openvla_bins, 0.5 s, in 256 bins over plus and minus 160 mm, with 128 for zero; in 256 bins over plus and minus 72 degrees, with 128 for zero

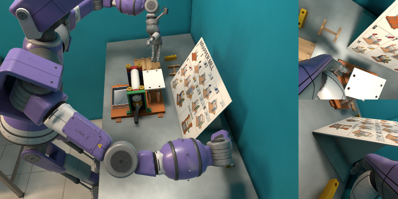R 295 194 917, 57 53 63, -12 -70 70, 68, tips 15 -10 124, 15 104 124, 6 43 74, -10 40 66. L 16 -225 1165, -27 89 -37, -39 -45 -81, 96, tips 15 15 122, 21 -108 123, 4 -109 124, -12 -109 121. Base. Camera 878, -7 -70 -71

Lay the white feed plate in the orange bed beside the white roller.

128 128 128 128 128 128 181 128 128 128 128 128 128 128 128 128 128 128 128 130 160 181 100 94 130 255 128 128 128 128 128 128 128 128 128 128 128 128 128 128 128
